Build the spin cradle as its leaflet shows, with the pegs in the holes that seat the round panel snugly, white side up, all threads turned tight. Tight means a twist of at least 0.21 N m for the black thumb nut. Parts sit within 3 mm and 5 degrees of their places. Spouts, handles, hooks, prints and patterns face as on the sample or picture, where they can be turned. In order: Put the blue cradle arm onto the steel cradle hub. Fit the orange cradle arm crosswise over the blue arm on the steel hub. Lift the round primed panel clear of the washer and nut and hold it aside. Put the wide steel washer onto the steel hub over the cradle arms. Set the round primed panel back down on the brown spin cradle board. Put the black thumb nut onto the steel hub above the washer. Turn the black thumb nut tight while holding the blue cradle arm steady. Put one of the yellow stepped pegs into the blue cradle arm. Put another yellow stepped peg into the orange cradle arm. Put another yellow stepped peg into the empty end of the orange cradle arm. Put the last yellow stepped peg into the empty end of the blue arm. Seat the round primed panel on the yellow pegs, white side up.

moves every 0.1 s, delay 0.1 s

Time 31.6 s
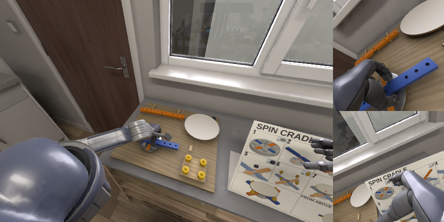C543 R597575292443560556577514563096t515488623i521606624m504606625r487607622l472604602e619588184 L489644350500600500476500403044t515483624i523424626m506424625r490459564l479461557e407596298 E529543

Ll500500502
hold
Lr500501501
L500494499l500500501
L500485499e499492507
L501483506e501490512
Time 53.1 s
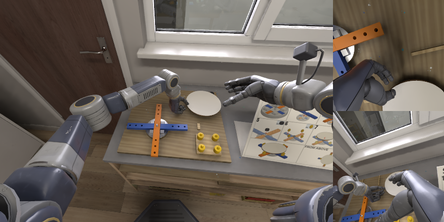C550 R554572330423560522537514592096t515488623i521606624m504606625r487607622l472604602e625585246 L529633372577557528554418519018t515470624i524436625m506437625r490460566l478461560e446578313 E500550

hold
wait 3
L499498499
hold
hold
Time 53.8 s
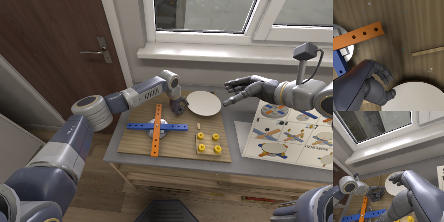C550 R554572330423560522537514592096t515488623i521606624m504606625r487607622l472604602e625585246 L529633372577558528554418519018t515470624i524436625m506437625r490460566l478461560e446578313 E500550

hold
L502501500
L504504501
L507505501
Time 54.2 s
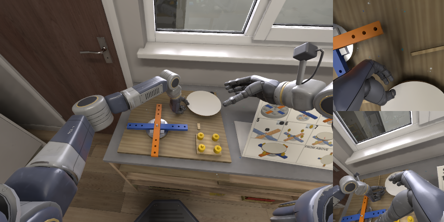C550 R554572330423560522537514592096t515488623i521606624m504606625r487607622l472604602e625585246 L530634372577558528554418520018t515470624i524436625m506437625r490460566l478461560e448578313 E500550

L509504502
L511502503
L511501503
L508500502
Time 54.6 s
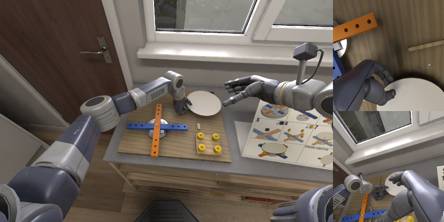C550 R554572330423560522537514592096t515488623i521606624m504606625r487607622l472604602e625585246 L535635374577558528554418520018t515470624i524436625m506437625r490460566l478461560e452578313 E500550

L506499501501500499500t500495500i500503500m500504500
L503499500502500496500t500494500i500504500
L499500499502500493500m500505500e487506498
L497499499503500490500t500495500i500504500m500505500
